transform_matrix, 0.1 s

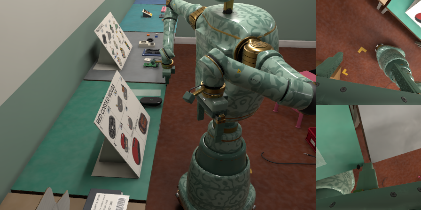R 163 -433 14, -9 -20 -98, -39 -89 22, 0. L 338 441 327, 0 0 -100, 0 -100 0, 110. Base. Camera 724 1138 903, -26 -81 -53, -95 31 -1
right matrix: 0.915 -0.394 -0.087 0.163 -0.404 -0.892 -0.204 -0.433 0.003 0.222 -0.975 0.014; gripper: 0.000
left matrix: 1.000 0.001 0.003 0.338 0.001 -1.000 -0.001 0.441 0.003 0.001 -1.000 0.327; gripper: 0.110
base: 0.000 0.000 0.000

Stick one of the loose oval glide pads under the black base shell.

right matrix: 0.918 -0.388 -0.080 0.167 -0.396 -0.900 -0.180 -0.423 -0.002 0.197 -0.980 0.009
left matrix: 1.000 0.001 0.002 0.339 0.001 -1.000 -0.001 0.441 0.002 0.001 -1.000 0.327
